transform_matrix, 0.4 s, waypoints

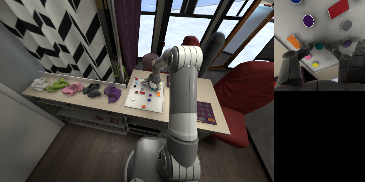R 655 74 33, 1 1 -100, 61 79 1, 40, tips 0 -33 176, 30 122 159, 0 30 178, -30 122 159. Base. Camera 16 165 772, 62 6 -78, 10 -99 0
matrix: -0.790 0.613 0.007 0.655 0.613 0.790 0.013 0.074 0.003 0.015 -1.000 0.033; gripper: 0.040; thumb: 0.000 -0.033 0.176; index: 0.030 0.122 0.159; middle: 0.000 0.030 0.178; ring: -0.030 0.122 0.159
base: 0.000 0.000 0.000

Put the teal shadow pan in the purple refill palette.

matrix: -0.790 0.613 0.009 0.656 0.613 0.790 0.014 0.074 0.001 0.016 -1.000 0.030; gripper: 0.036; thumb: 0.000 -0.027 0.176; index: 0.030 0.125 0.156; middle: 0.000 0.026 0.178; ring: -0.030 0.125 0.156
